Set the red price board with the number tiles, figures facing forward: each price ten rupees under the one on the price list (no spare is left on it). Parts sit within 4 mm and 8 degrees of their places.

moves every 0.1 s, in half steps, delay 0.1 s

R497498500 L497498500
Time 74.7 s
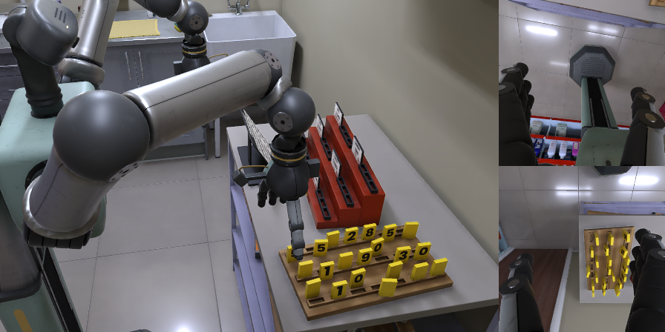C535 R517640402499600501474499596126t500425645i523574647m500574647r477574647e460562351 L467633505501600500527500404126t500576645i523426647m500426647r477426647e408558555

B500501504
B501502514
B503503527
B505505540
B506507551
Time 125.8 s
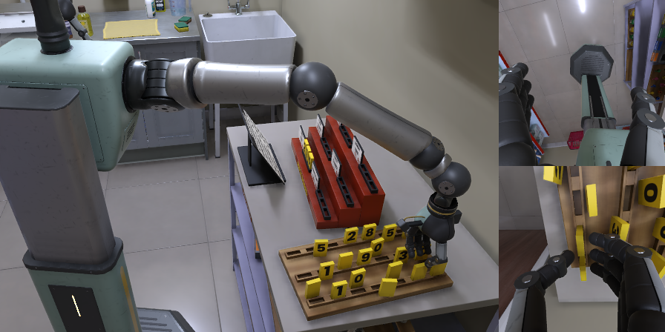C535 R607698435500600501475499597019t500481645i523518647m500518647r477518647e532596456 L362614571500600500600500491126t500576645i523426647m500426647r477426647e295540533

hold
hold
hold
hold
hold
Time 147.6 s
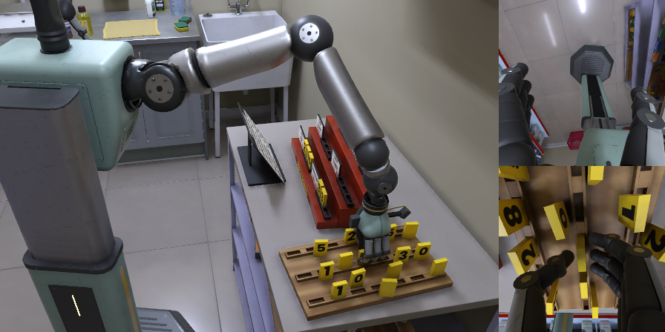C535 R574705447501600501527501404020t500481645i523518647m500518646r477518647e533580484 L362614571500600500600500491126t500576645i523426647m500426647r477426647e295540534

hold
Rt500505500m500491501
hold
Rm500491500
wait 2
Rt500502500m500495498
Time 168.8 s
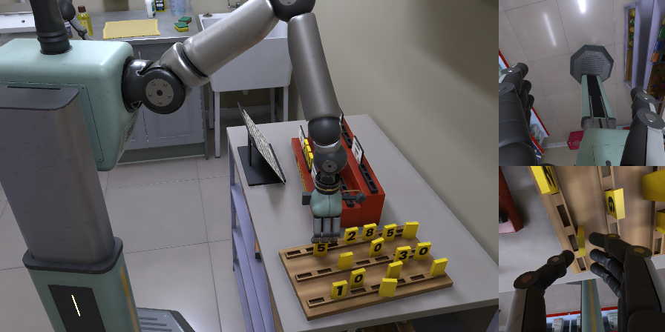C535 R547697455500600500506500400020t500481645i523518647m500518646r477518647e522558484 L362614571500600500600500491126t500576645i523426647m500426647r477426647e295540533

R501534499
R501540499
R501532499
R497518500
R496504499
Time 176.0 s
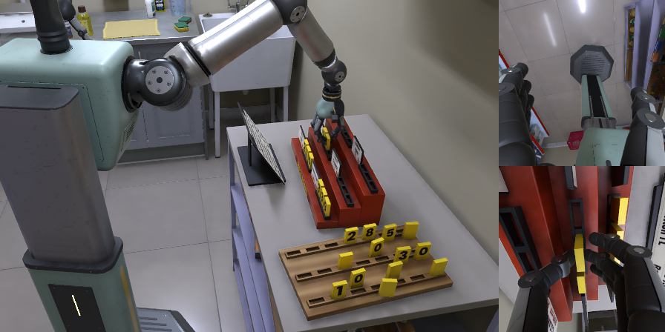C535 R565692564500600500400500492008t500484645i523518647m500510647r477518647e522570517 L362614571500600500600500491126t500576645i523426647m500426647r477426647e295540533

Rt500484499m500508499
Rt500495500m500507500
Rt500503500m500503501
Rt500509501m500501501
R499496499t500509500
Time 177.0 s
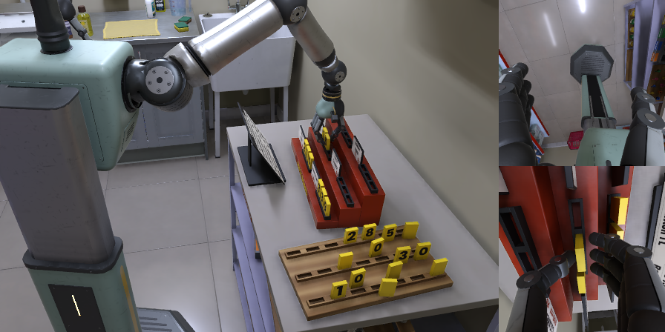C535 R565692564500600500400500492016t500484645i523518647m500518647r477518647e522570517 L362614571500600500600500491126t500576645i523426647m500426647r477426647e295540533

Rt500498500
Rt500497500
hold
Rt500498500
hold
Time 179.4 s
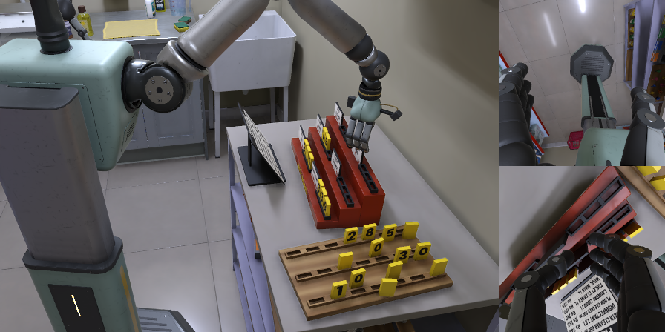C535 R583668512499600500450499413019t500481645i523518647m500518647r477518647e516552496 L362614571500600500600500491126t500576645i523426647m500426647r477426647e295540533

R532532404499454499500
R531540406499454499500
R529544410500452500500
R526550410500452500500
R525554414500454500500
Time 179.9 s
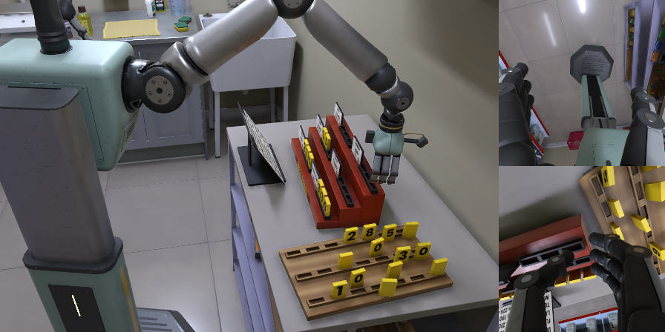C535 R592679486499600499494499400019t500481645i523518647m500518647r477518647e525563490 L362614571500600500600500491126t500576645i523426647m500426647r477426647e295540533

R523560426500456500500
R519564438500460497500
R511552461500474497500
R504538481500488500500
R500518494
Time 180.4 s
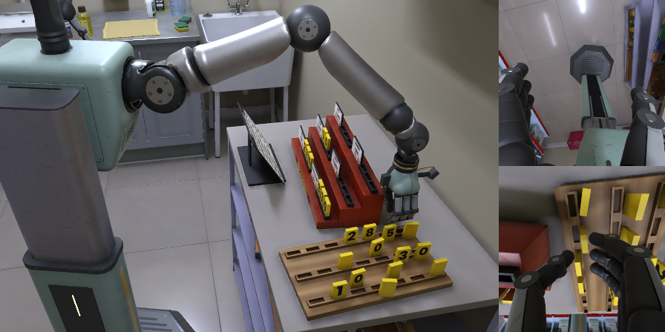C535 R597695470500600500527500404019t500481645i523518647m500518647r477518647e532577485 L362614571500600500600500491126t500576645i523426647m500426647r477426647e295540533

hold
hold
hold
R493506496
R490516496501498499500
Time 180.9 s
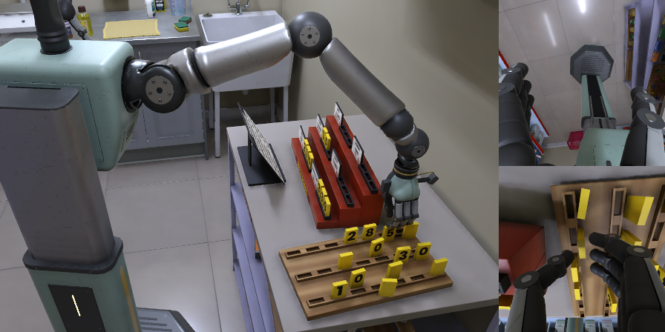C535 R597697470500600500527500404019t500481645i523518647m500518647r477518647e533578485 L362614571500600500600500491126t500576645i523426647m500426647r477426647e295540533

R491526497
R496530496
R497528497
R499520499
R499510499
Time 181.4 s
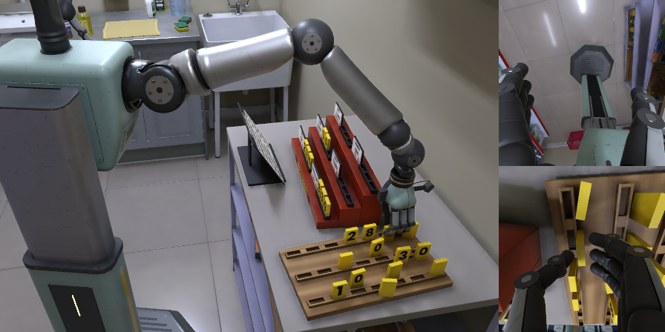C535 R596704469500600500528500404019t500481645i523518647m500518647r477518647e534583484 L362614571500600500600500491126t500576645i523426647m500426647r477426647e295540533

hold
hold
hold
hold
Rt500505500m500490500
hold
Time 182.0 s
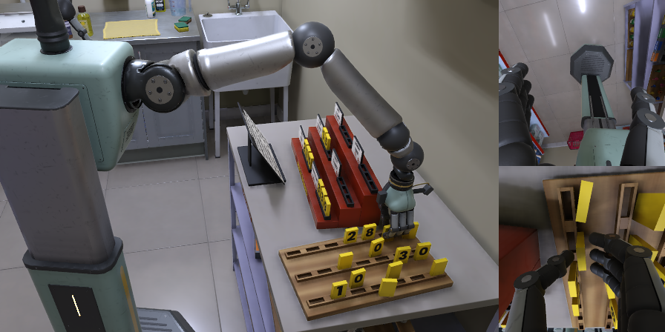C535 R596705469500600500528500404017t500481645i523518647m500516647r477518647e534583484 L362614571500600500600500491126t500576645i523426647m500426647r477426647e295540533

Rt500504500
hold
Rt500502500m500496499
Rm500494499
Rt500504499m500493498
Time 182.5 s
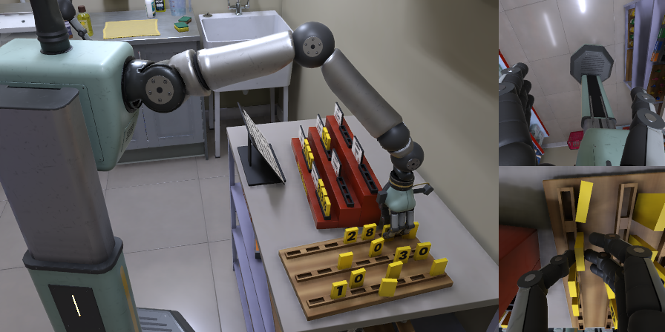C535 R596705469500600500528500404007t500484645i523518647m500509647r477518647e534583484 L362614571500600500600500491126t500576645i523426647m500426647r477426647e295540533

Rm500492497
Rt500505498m500492496
Rt500506497m500492495
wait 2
R496480499
R496458502499502499500
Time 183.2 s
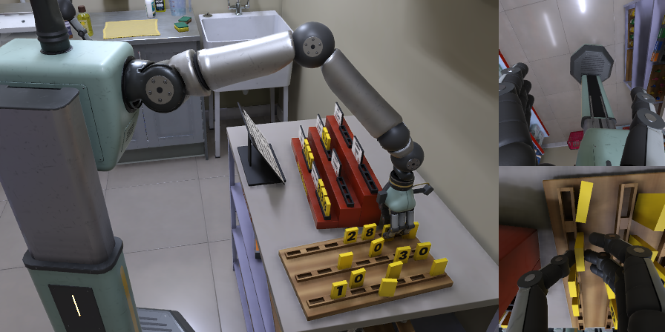C535 R596705469500600500528500404006t500485645i523518647m500509646r477518647e534582485 L362614571500600500600500491126t500576645i523426647m500426647r477426647e295540533

R496434507500514500500
R491414516500528500500
R485406527500536500500
R482406540500540500500
R478414550500542500500
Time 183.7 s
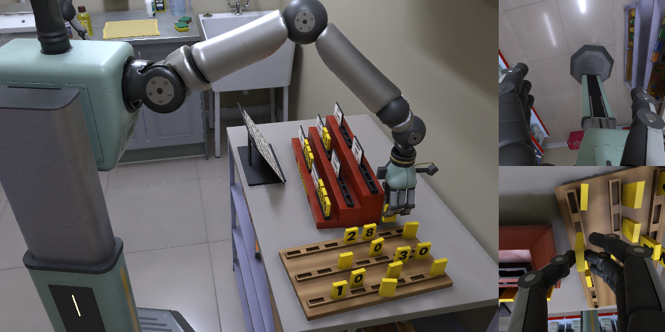C535 R594684475501600500506500400006t500486644i523518647m500509646r477518647e526564488 L362614571500600500600500491126t500576645i523426647m500426647r477426647e295540533

R475422562501544501500
R473430570501544501500
R469436578500542500500
R466444583500542500500
R466450586500544500500
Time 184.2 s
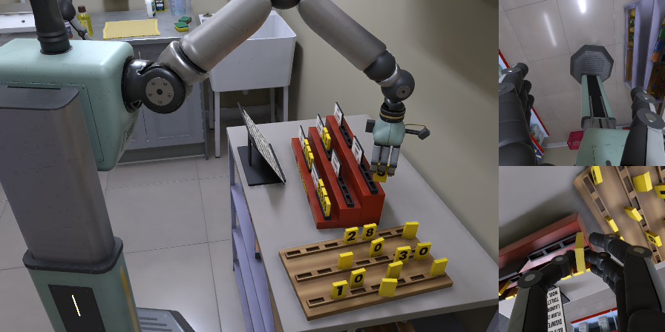C535 R587665494501600499466499406006t500486644i523518647m500509646r477518647e515549492 L362614571500600500600500491126t500576645i523426647m500426647r477426647e295540533

R465460590501544501500
R464468592501544501500
R464480595500544500500
R464490595500542500500
R464502595501542501500e509510503
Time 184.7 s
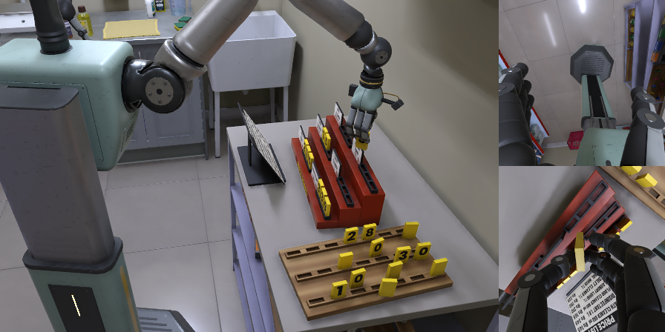C535 R578657520500600499431499428006t500486644i523518647m500509646r477518647e509544497 L362614571500600501600500491126t500576645i523426647m500426647r477426647e295540533

R464512595501542501500e526524489
R464526592501544499500e534534502
R466538583500544500500e531538523
R470558573500542500500
R477574560501542499500
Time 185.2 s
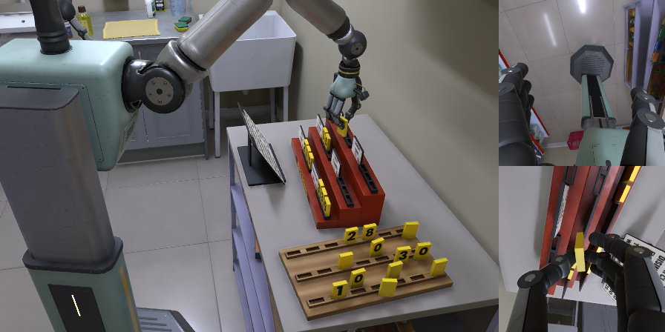C535 R569664545499600499408499462006t500486644i523518647m500509646r477518647e517554500 L362614571500600501600500491126t500576645i523426647m500426647r477426647e295540533

R482584540501540499500
R489580520503534500500
R493564507501524501500
R496540502
R497516500501502499500
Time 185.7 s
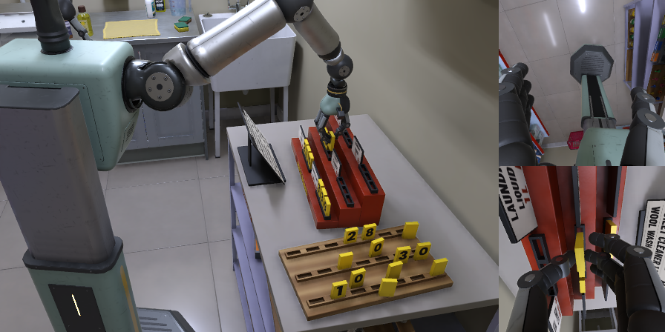C535 R566685553499600499400499491006t500486644i523518647m500509646r477518647e525567505 L362614571500600501600500491126t500576645i523426647m500426647r477426647e295540533

R497502497
hold
hold
R499498499
R499502499
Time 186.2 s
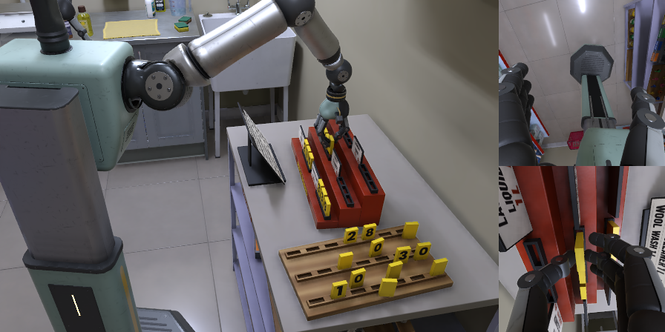C535 R566687553499600500400499491006t500486644i523518647m500509646r477518647e525567505 L362614571500600500600500491126t500576645i523426647m500426647r477426647e295540533

R499506499
R499508499500498500500
R497506497
R497506497
R497506497
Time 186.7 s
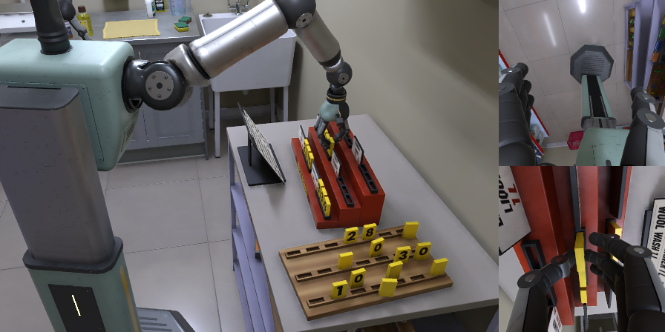C535 R566689553499600500400499491006t500486644i523518647m500509646r477518647e526569505 L362614571500600500600500491126t500576645i523426647m500426647r477426647e295540533

R499506499
R499506499
R497506497
R497506497
hold
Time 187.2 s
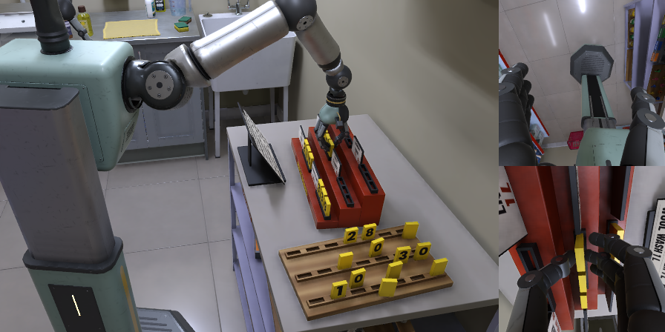C535 R566691553499600500400499491006t500486644i523518647m500509646r477518647e526570506 L362614571500600500600500491126t500576645i523426647m500426647r477426647e295540533

hold
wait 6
Rt500494500m500509500
Rt500491500m500508499
Rt500489500m500508499
Rt500496500m500507500
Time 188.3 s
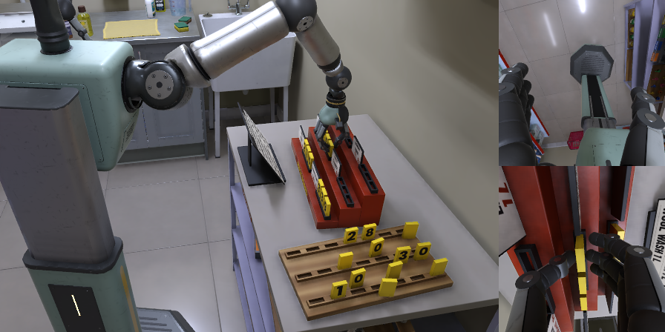C535 R566692553499600500400499491017t500480644i523518647m500515645r477518647e526570506 L362614571500600500600500491126t500576645i523426647m500426647r477426647e295540533

Rt500501500m500503501
Rt500505501
Rt500503501m500499501
hold
hold
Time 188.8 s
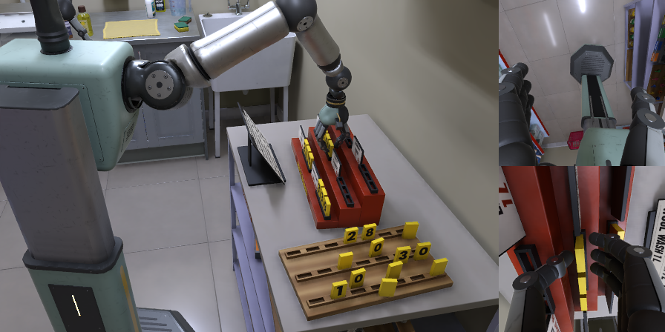C535 R566692553499600500400499491021t500480645i523518647m500519646r477518647e526570506 L362614571500600500600500491126t500576645i523426647m500426647r477426647e295540533

hold
R498478496
R500454492
R506430479500488500500
R517418461500476500500
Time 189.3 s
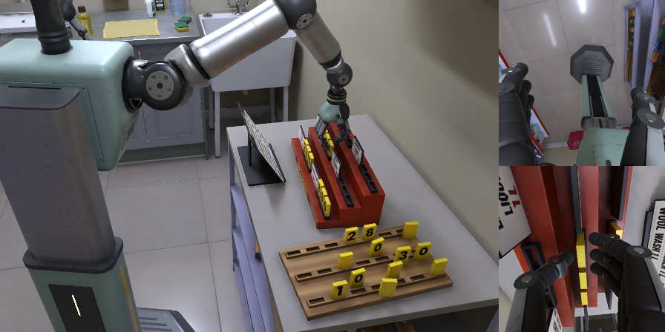C535 R566686552499600500401499489020t500481645i523518647m500518646r477518647e524565503 L362614571500600500600500491126t500576645i523426647m500426647r477426647e295540533

R529424440500470500500
R540442422500466500500
R548460408500464500500
R549474403500464500500
R545482402499466499500
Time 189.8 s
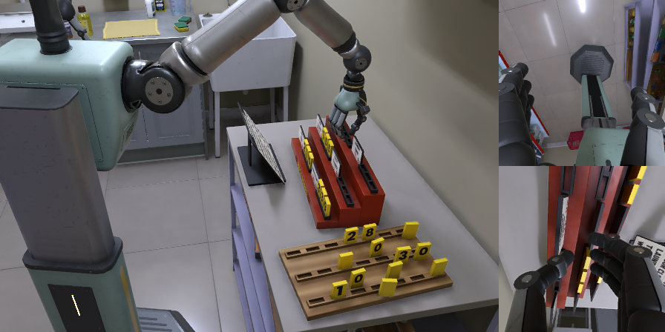C535 R577670533499600500409500459020t500481645i523518647m500518646r477518647e519555493 L362614571500600500600500491126t500576645i523426647m500426647r477426647e295540533

R539486400499466499500
R532492393500464500500
R524496392500464500500
R516500392499466499500
R507504389499466499500
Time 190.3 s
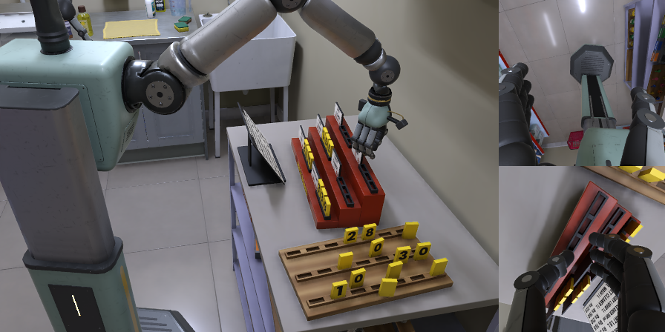C535 R587668505500600500427500431020t500481645i523518647m500518646r477518647e518553484 L362614571500600500600500491126t500576645i523426647m500426647r477426647e295540533

R499510387500464500500
R490514387500464500500e498498479
R481518392500464500500e498498482
R474520393499464499500e498500479
R467524398499466499500
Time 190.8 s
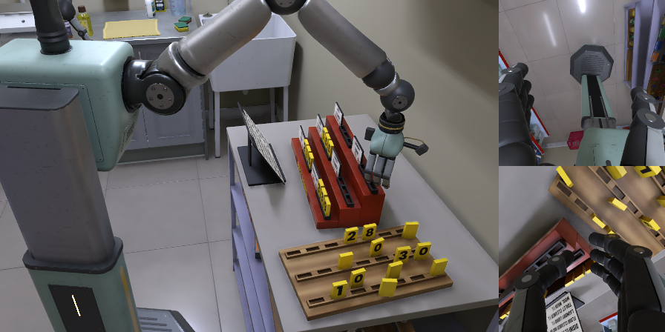C535 R585672474500600500455500411020t500481645i523518647m500518646r477518647e517553477 L362614571500600500600500491126t500576645i523426647m500426647r477426647e295540533

R460528400500466500500
R453532401500464500500
R448534406499464501500
R444534410499466501500
R442536413500466500500
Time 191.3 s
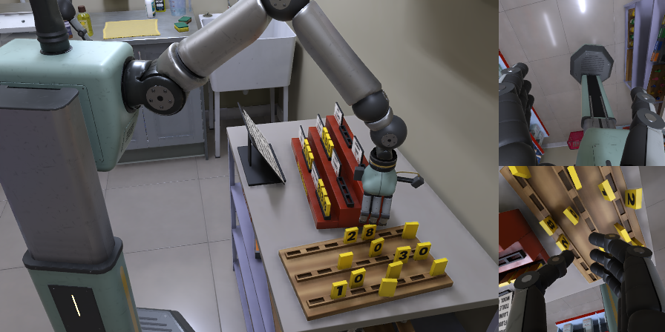C535 R573680448500600500487500401020t500481645i523518647m500518646r477518647e518555471 L362614571500600500600500491126t500576645i523426647m500426647r477426647e295540533

R439538413500464500500
R439538416500464500500
R442542421500468500500
R446542428499470499500
R464536450499480499500
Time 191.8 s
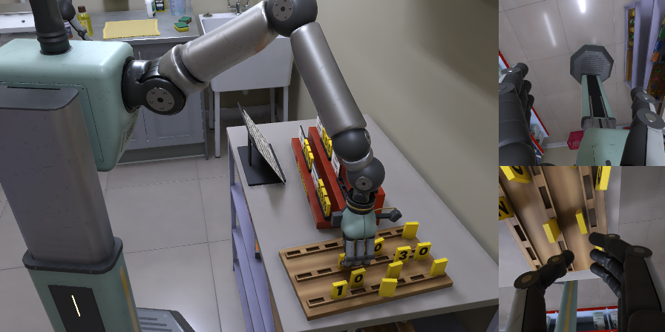C535 R557692425500600500519500402020t500481645i523518647m500518646r477518647e522563464 L362614571500600500600500491126t500576645i523426647m500426647r477426647e295540533

R478528471500490500500
R488516486
hold
hold
hold
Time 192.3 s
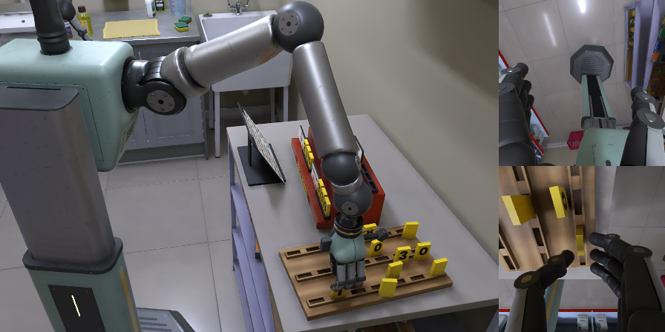C535 R553697420500600500526500403020t500481645i523518647m500518646r477518647e524567462 L362614571500600500600500491126t500576645i523426647m500426647r477426647e295540533

R501506501
R504516501
R503526503e505518488
R500528500e507520487
R499526499
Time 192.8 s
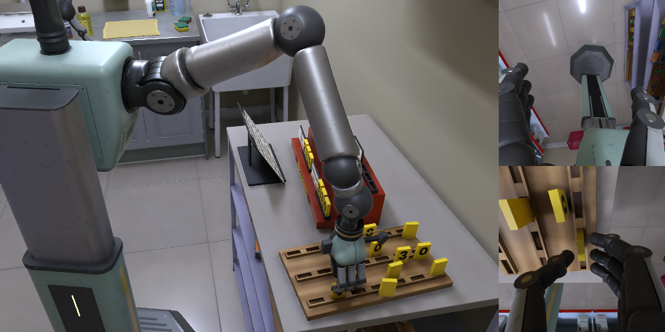C535 R554701420500600500526500403020t500481645i523518647m500518646r477518647e525570460 L362614571500600500600500491126t500576645i523426647m500426647r477426647e295540533

R497520497
R497510500
hold
hold
hold
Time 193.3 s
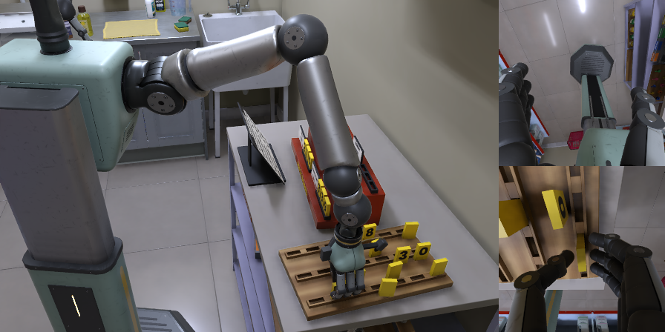C535 R554705420500600500526500403020t500481645i523518647m500518646r477518647e526573460 L362614571500600500600500491126t500576645i523426647m500426647r477426647e295540533

Rt500505500m500491501
hold
Rm500491500
hold
Rm500496499
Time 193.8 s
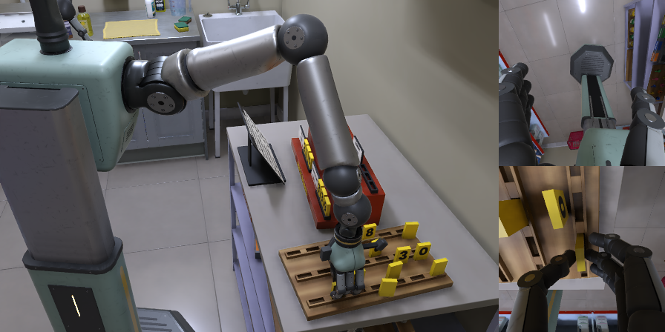C535 R554705420500600500526500403008t500484645i523518647m500510648r477518647e526573460 L362614571500600500600500491126t500576645i523426647m500426647r477426647e295540533

Rt500502499m500495498
Rt500503499m500493497
Rt500504498m500492496
Rm500492496
Rt500505497m500491495
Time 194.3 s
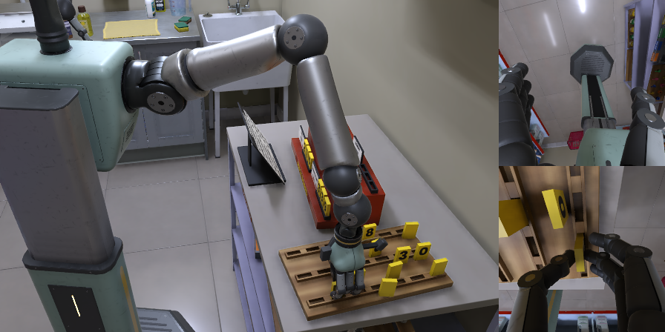C535 R554705420500600500526500403006t500485645i523518647m500508647r477518647e526573460 L362614571500600500600500491126t500576645i523426647m500426647r477426647e295540533

hold
hold
R499482499
R500460500500502500500
R504436507500514500500
R511420518501526499500
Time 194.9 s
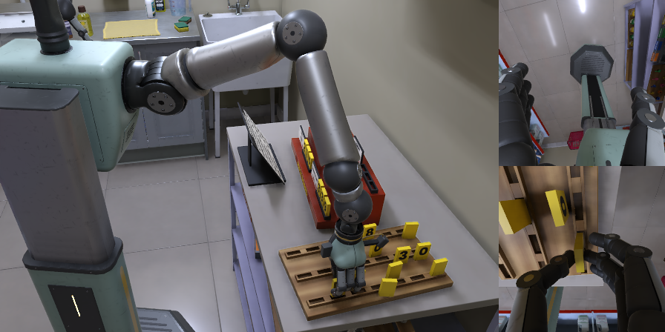C535 R554700421500600500524500403006t500485644i523518647m500508646r477518647e524566462 L362614571500600501600500491126t500576645i523426647m500426647r477426647e295540533

R522412532501536499500
R534418548501542501500
R543434562501542501500
R552450570500542500500
R554464577500542500500
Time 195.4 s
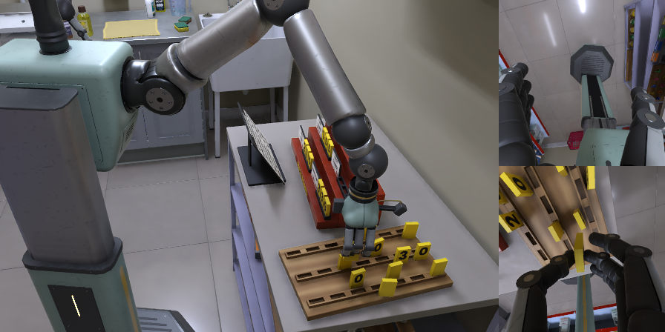C535 R563679433500600500488500401006t500485644i523518647m500508646r477518647e515552468 L362614571500600501600500491126t500576645i523426647m500426647r477426647e295540533

R552470582500542500500
R547474585501542499500
R541476590501544499500
R532478595501544499500
R521480598501542499500
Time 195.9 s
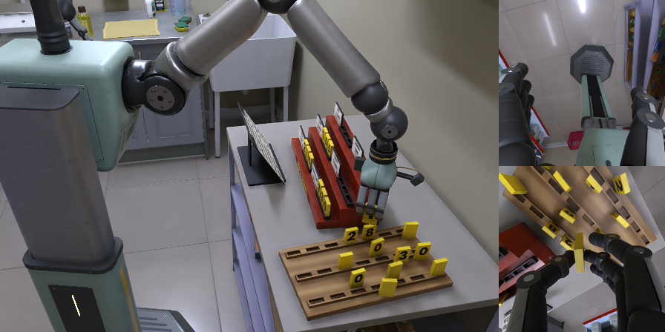C535 R577672457500600500449500414006t500485644i523518647m500508646r477518647e514550474 L362614571500600501600500491126t500576645i523426647m500426647r477426647e295540533

R511484597500542500500
R502488600500542500500
R492490599501542499500
R482492598503542500500
R472496597501542501500
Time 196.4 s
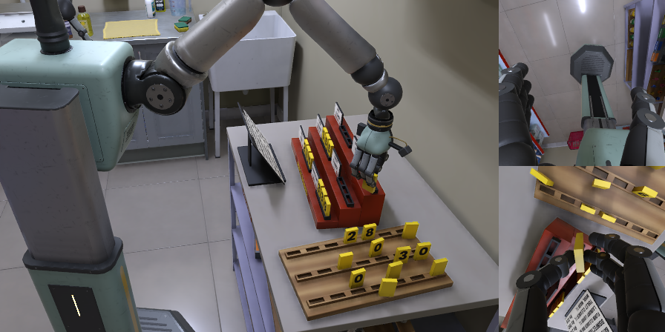C535 R578669486500600499419500441006t500485644i523518647m500508646r477518647e513548479 L362614571500600500600500491126t500576645i523426647m500426647r477426647e295540533

R468504596500542500500
R467520592500542500500
R469536586501542501500
R477556563501540501500
R485568543501536499500
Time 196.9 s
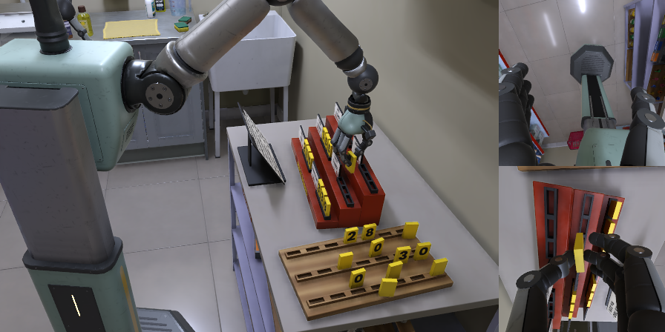C535 R571675511499600500403499477006t500485644i523518647m500508646r477518647e518553483 L362614571500600500600500491126t500576645i523426647m500426647r477426647e295540533

R491558522501522499500
R495538506500510500500
R496516499
hold
hold
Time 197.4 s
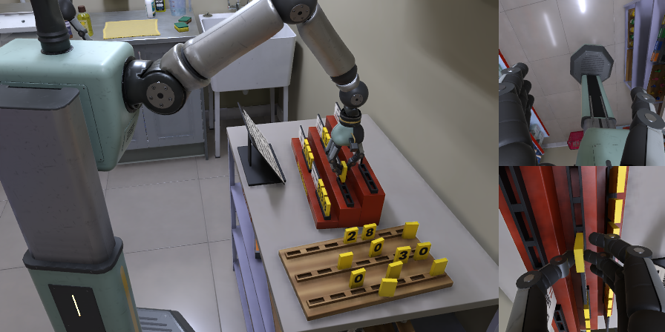C535 R569687516499600499400499492006t500485644i523518647m500508646r477518647e523559484 L362614571500600500600500491126t500576645i523426647m500426647r477426647e295540533

R497498497
hold
R499500499501500499500
R499502501501498496500
R496502502
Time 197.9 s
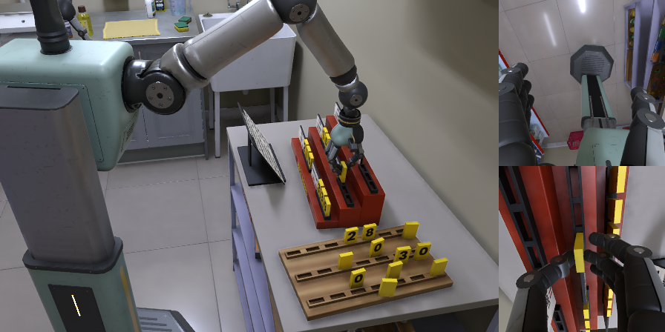C535 R569687516500600500400500492006t500485644i523518647m500508646r477518647e523559484 L362614571500600500600500491126t500576645i523426647m500426647r477426647e295540533

R496502499
R497504497
R500506497
R500506497
R499506499
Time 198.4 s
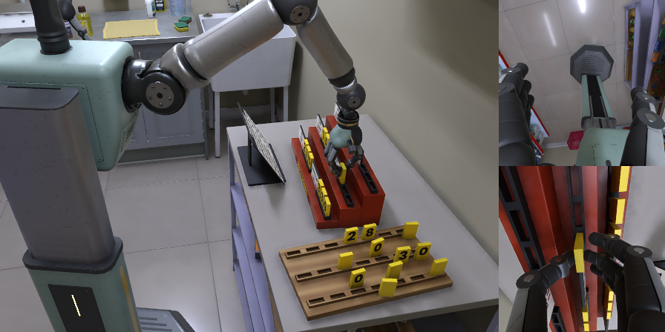C535 R569689516501600500400501491006t500485644i523518647m500508646r477518647e523560484 L362614571500600500600500491126t500576645i523426647m500426647r477426647e295540533

R496508499
R496508499
R497506497
R499504499
R499502499
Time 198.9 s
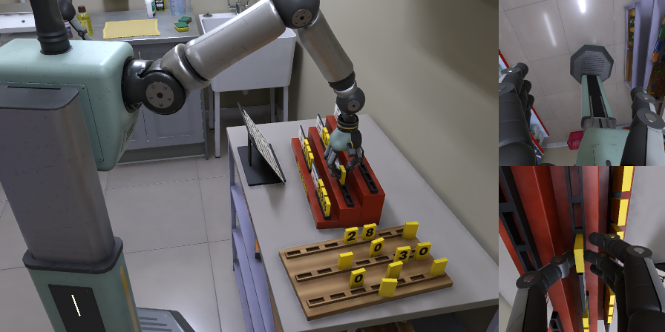C535 R569691516501600500400501491006t500485644i523518647m500508646r477518647e525562484 L362614571500600500600500491126t500576645i523426647m500426647r477426647e295540533

hold
hold
Rt500494500m500508499
Rt500491500
Rt500489500m500508499
Rt500496501m500509501
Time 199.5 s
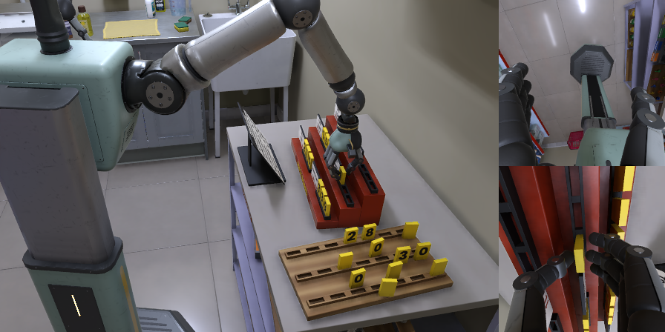C535 R569692516501600500400501491019t500478644i523518647m500515645r477518647e525562484 L362614571500600500600500491126t500576645i523426647m500426647r477426647e295540533

R497498497t500502501m500504502
Rt500506501
Rt500505500m500499501
Rt500502500
hold
